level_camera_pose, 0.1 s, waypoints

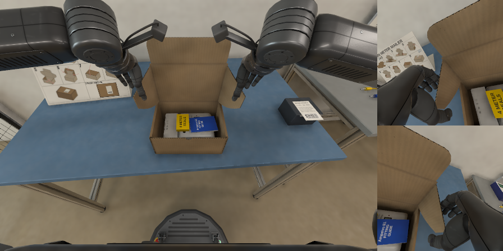R 148 281 362, -11 99 5, 35 -1 94, 53, tips 15 13 125, 20 82 125, 4 81 125, -13 81 122, -28 83 109. L -144 281 365, 12 99 5, 34 0 -94, 53, tips 15 -13 124, 21 -82 125, 4 -81 125, -13 -81 122, -27 -82 110. Base. Head 0 50. Camera 1396, 0 78 62, 100 0 0
R537570341489599505535499594053t500500500i500500500m500500500r500500500l500500500 L464570341512599505534500406053t500500500i500500500m500500500r500500500l500500500 B500500500 E500500

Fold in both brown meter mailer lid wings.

R531570340495600505492495600052i501496500m500500501 L469571341505600505492505400051t500501500i500503500 E503498
